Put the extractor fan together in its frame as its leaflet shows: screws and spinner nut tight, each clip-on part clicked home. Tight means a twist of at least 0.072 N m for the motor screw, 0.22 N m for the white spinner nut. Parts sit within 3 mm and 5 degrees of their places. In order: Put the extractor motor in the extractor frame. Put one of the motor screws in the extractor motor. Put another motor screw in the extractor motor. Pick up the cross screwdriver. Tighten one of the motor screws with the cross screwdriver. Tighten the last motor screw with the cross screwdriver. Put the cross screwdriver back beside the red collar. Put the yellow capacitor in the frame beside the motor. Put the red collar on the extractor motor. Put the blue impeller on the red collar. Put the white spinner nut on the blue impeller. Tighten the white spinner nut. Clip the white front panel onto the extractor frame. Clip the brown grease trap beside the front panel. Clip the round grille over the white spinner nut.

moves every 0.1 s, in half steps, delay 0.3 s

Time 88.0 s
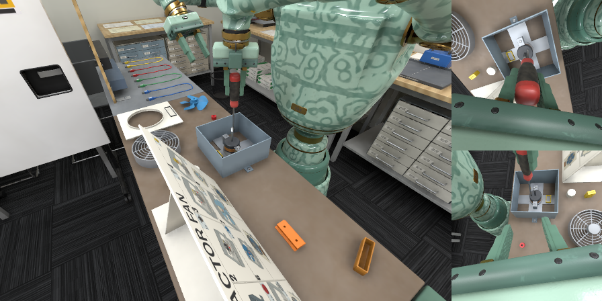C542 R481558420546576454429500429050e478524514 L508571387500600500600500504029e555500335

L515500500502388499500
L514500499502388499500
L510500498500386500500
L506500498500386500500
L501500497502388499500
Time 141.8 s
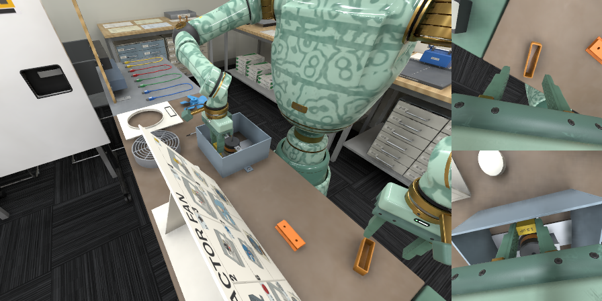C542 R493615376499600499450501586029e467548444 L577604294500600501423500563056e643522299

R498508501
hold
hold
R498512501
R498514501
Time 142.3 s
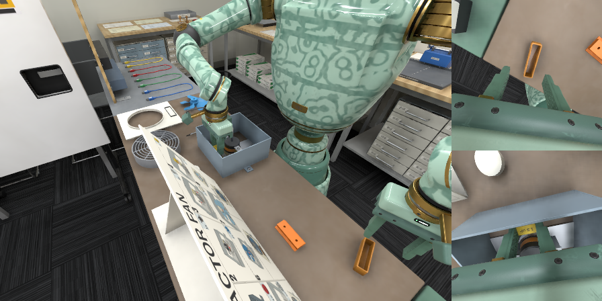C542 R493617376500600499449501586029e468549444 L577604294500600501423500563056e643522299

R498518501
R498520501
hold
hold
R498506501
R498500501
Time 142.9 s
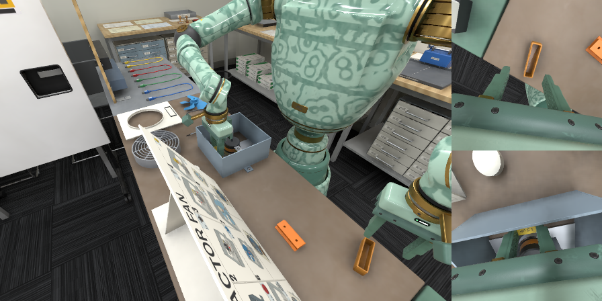C542 R493618376500600499450501586029e468550444 L577604294500600501423500563056e643522299

hold
hold
hold
R498498501
hold
R498496501
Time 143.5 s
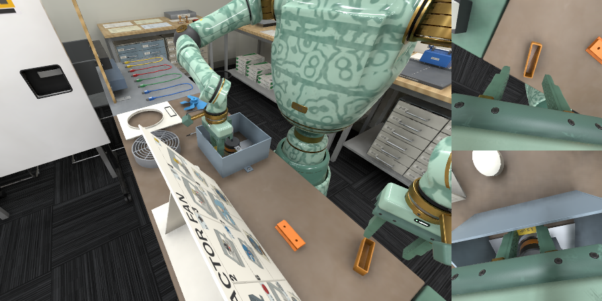C542 R493618376500600499450501586029e468550444 L577604294500600501423500563056e643522299

hold
hold
R501498502500500500500
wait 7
R501498502500500500517
hold
hold
R500500500
R500494500
R500470500
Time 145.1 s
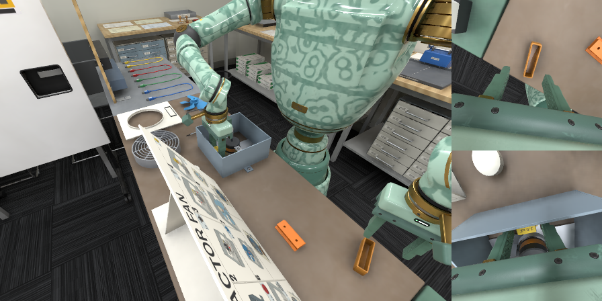C542 R493618376500600499449501586046e468550444 L577604294500600501423500563056e643522299

R500440500
R499412503
R500398511500494500500
R499402539502478499500
R494418571502462499500
R491450601500448500500
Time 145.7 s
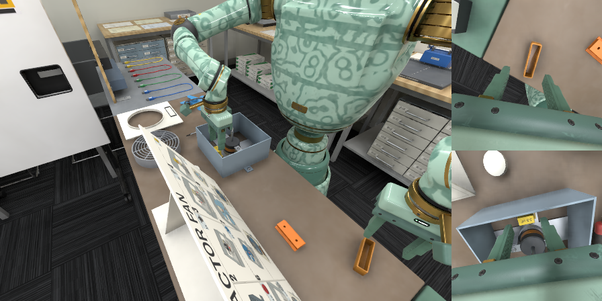C542 R493607376500600499449501586046e466544444 L577605294500600501423500563056e643522299

R490480620500442500500
R489496629502438499500
R489498629502436499500
R491500629504436499500
R492506626502438499500
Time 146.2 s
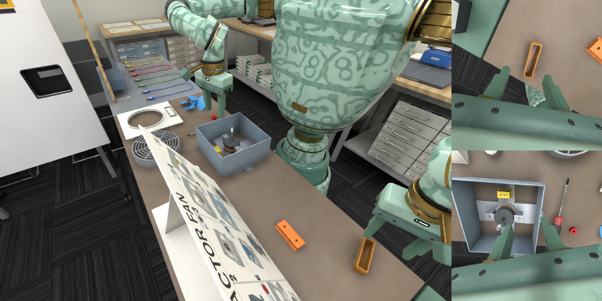C542 R491590396499600498423501563046e461531463 L577605294500600501423500563056e643522299

R491526613502446499500
R494544593502456499500
R496558560502470499500
R497560531502484499500
R499552513502494499500
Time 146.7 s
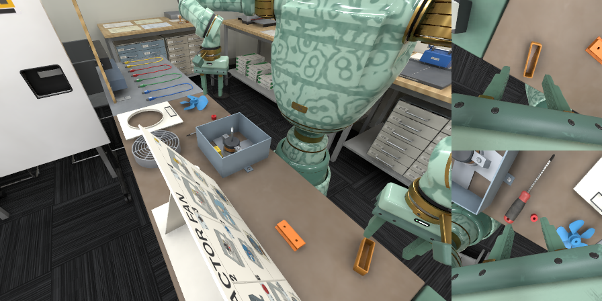C542 R488592428500600498401500514046e468527498 L577604294500600501423500563056e643522299

R500536504
R501518502
hold
hold
R500498500
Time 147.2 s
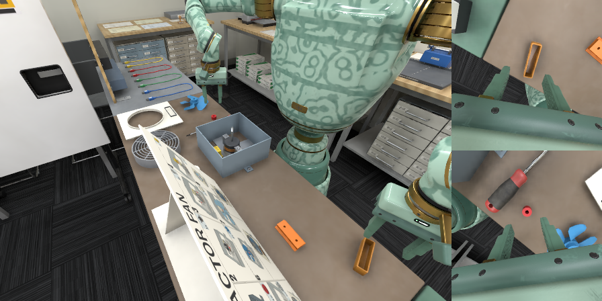C542 R487606436501600500400501500046e472530504 L577605294500600501423500563056e643522299

hold
R500500500500500500497
R500516500500500500497
R500542500
R500560500
R500566500
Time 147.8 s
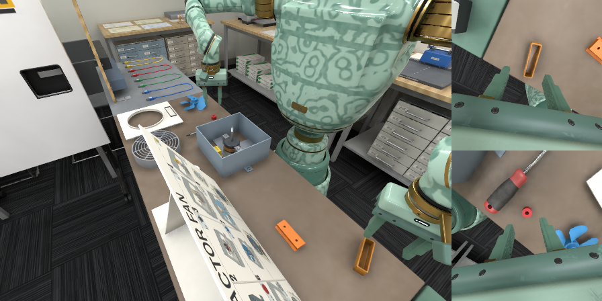C542 R488607436501600499400501500043e472530504 L577604294500600501423500563056e643522299

R500558500
R498544501
R498524501
hold
hold
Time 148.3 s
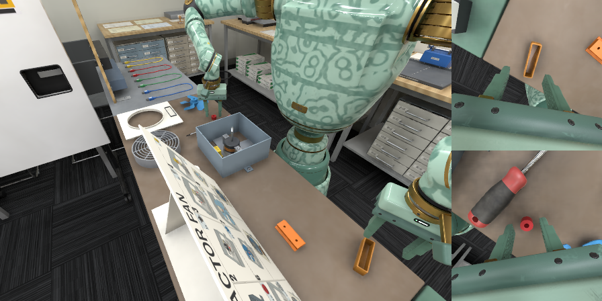C542 R487622436501600500400501500043e470536500 L577604294500600501423500563056e643522299

hold
hold
R502500499500500500460
R503500501500500500460
R503498501500500500460
hold
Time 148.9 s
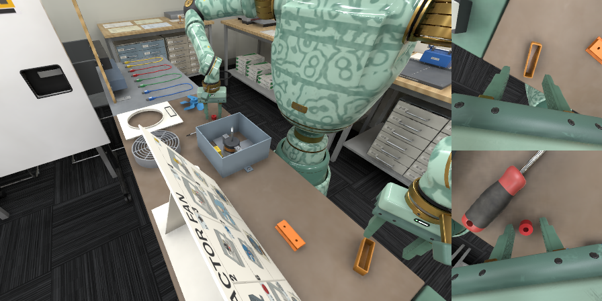C542 R487624436501600499400501500043e470537500 L577604294500600501423500563056e643522299

R500492500
R500470500
R500440500
R500410500
R502394495
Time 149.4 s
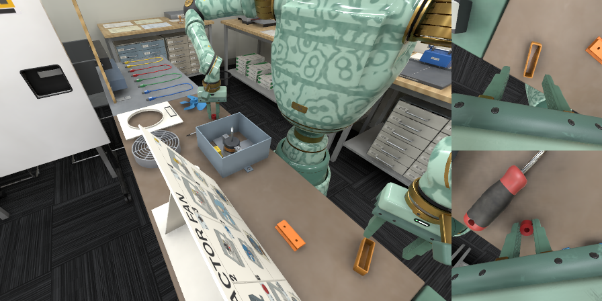C542 R488623436501600500400501500021e470537500 L577605294500600501423500563056e643522299

R509388475e490462491
R519398449
R529432415
R538468390
R542490378
